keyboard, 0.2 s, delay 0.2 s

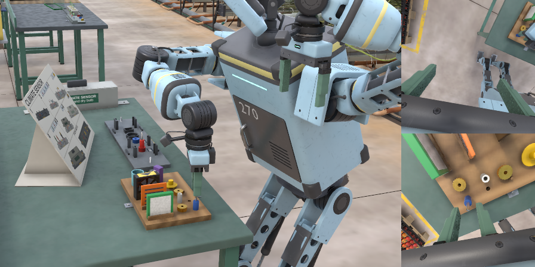R 14 674 1324, 0 100 0, -11 0 99, 29. L 234 352 1164, 0 100 0, -51 0 86, 110. Base. Camera 754, 1 36 93, 100 -4 0

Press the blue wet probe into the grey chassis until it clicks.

R> f17 w1
